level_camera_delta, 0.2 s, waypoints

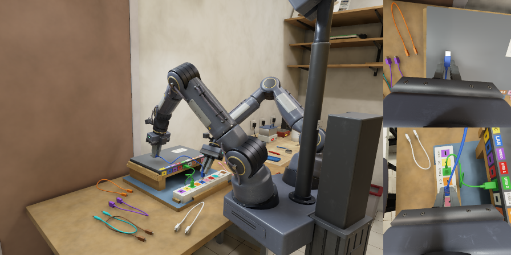R 69 436 1077, -40 81 -42, -72 0 69, 12. L -169 384 1149, -19 97 18, 69 0 73, 14. Base. Camera 543, 0 21 98, 100 -2 0

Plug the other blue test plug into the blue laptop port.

R497511500500500500488 L500500500500500500486 B501500500
